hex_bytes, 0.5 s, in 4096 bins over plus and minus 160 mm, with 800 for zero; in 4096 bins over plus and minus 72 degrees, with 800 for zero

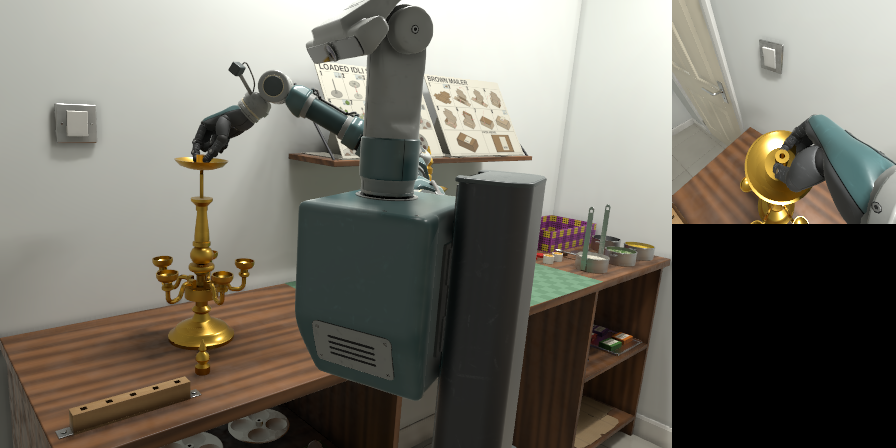R -286 117 1190, -31 85 -42, -81 -1 59, 7, tips 14 32 123, 15 62 124, 6 45 62, -10 42 56, -22 41 51. Base. Camera 534, 1 21 98, 100 -5 0

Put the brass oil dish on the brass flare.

7E57F8833800800800FFF81280180180080080080080080080580E7F7800800800800800800
